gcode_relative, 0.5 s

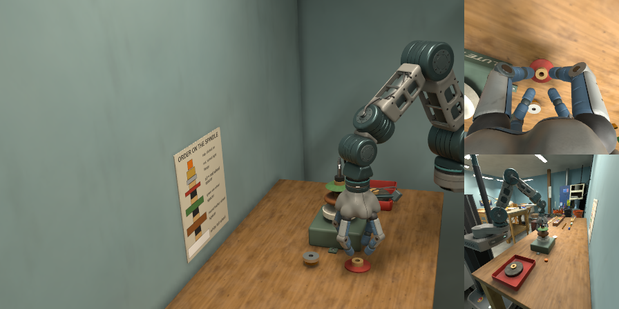R 434 326 66, 0 0 -100, 42 91 0, 45, tips 0 -32 157, 32 0 157, 0 32 157, -32 0 158. Base. Camera 217 1485 724, 41 -86 -32, -91 -41 -8

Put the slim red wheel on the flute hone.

G91 G1 X0.5 Y-0.6 Z-35.3 A0.0 B0.0 C0.0 S44.8
